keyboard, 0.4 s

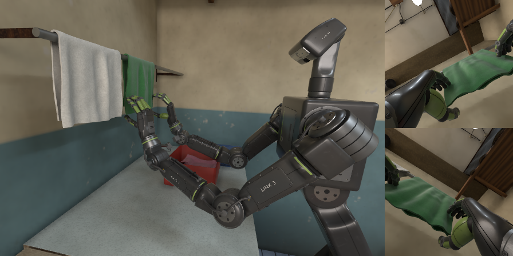R -185 82 912, -93 -36 2, 36 -93 -8, 60, tips 15 9 124, 21 84 125, 4 84 126, -13 84 122, -28 87 109. L -230 88 723, -84 -38 40, -37 92 9, 60, tips 15 -9 124, 21 -84 126, 4 -84 126, -13 -84 122, -27 -87 109. Base. Camera 487, 1 21 98, 100 -4 0

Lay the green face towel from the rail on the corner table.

R> d2 s1 x7 thumb 0 5 0 index 0 -5 0 middle 0 -4 0 ring 0 -5 0 little 0 -4 0 L> x7 thumb 0 -6 0 index 0 3 0 middle 0 5 0 ring 0 5 0 little 0 4 0
